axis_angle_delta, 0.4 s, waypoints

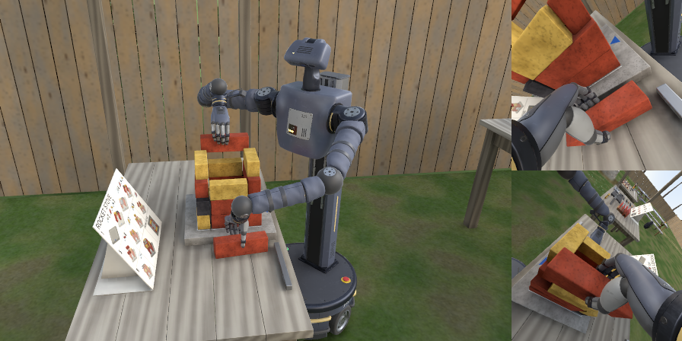R 359 -204 328, 0 -1 -100, 63 78 -1, 44, tips 15 17 125, 21 76 126, 4 76 125, -12 76 122, -27 75 109. L 554 79 64, 0 -1 -100, 56 83 0, 62, tips 15 -7 125, 21 -84 125, 4 -84 125, -13 -84 121, -27 -85 109. Base. Camera 1464 1002 951, -66 -62 -43, -68 73 0

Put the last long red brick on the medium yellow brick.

right position: -0.2 0.0 -4.5; rotation: 0.61 -0.25 -0.75 0.7; gripper: 3.0; thumb: 0.0 3.1 -0.9; index: 0.0 -1.7 -0.3; middle: 0.0 -1.1 -0.4; ring: 0.0 -0.3 -0.1; little: 0.1 -0.2 0.0
left position: -0.1 0.0 -1.7; rotation: 0.59 -0.22 0.78 0.7; gripper: 4.9; thumb: 0.0 -0.5 0.0; index: 0.0 0.8 0.0; middle: 0.0 0.8 0.0; ring: 0.0 0.8 0.0; little: 0.0 0.7 0.0
base: 0.0 0.0 0.0
